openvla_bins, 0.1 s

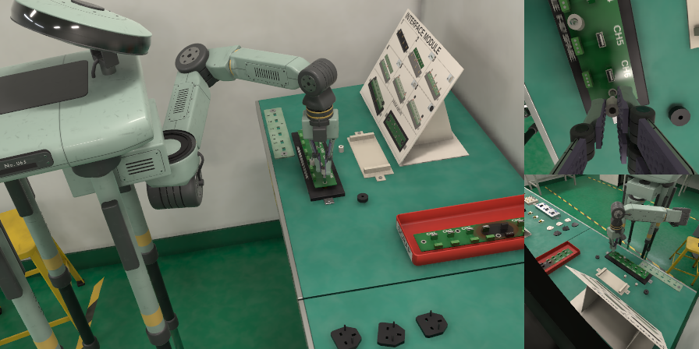R 154 -25 1443, 12 80 59, 98 -1 -18, 10. Base. Camera 939, -11 -80 -59

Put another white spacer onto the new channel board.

129 133 132 128 128 128 2 128 128 128
